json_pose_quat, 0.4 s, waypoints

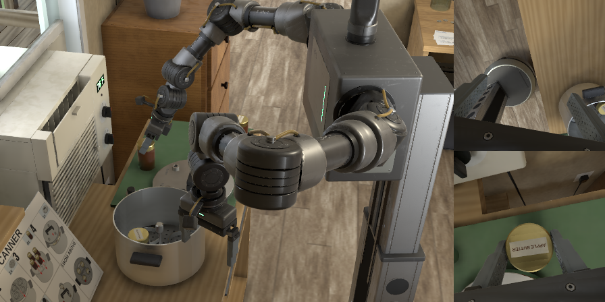R 576 -477 101, 43 -8 -90, -20 -98 0, 57. L 400 316 369, 0 0 -100, 77 -64 0, 110. Base. Camera 441 1367 1334, -6 -82 -56, -100 6 2
{"right": {"position": [0.576, -0.477, 0.101], "rotation": [0.021, 0.969, -0.096, 0.225], "gripper": 0.057}, "left": {"position": [0.400, 0.316, 0.369], "rotation": [0.000, -0.905, -0.425, 0.002], "gripper": 0.110}, "base": [0.000, 0.000, 0.000]}

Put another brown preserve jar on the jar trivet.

{"right": {"position": [0.575, -0.475, 0.134], "gripper": 0.047}, "base": [0.000, 0.000, -0.001]}
